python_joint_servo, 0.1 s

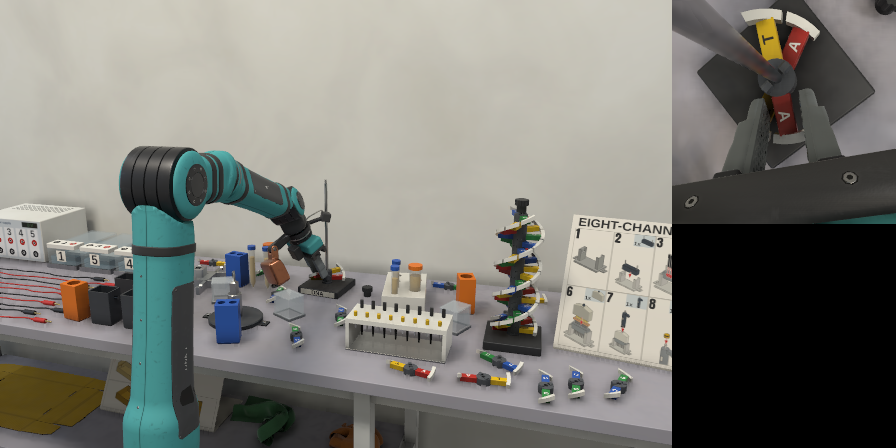R joints -19 3 108 -21 48 -133, 735 171 58, 45 -13 -88, -28 -96 0, 26. Base. Camera -493 -777 590, 78 57 -25, 58 -81 -1
arm.servo_j([-0.334, 0.053, 1.882, -0.371, 0.830, -2.326])
arm.gripper.move(0.026)
base.move(0.000, 0.000, 0.000)

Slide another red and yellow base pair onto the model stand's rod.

arm.servo_j([-0.335, 0.053, 1.879, -0.370, 0.834, -2.327])
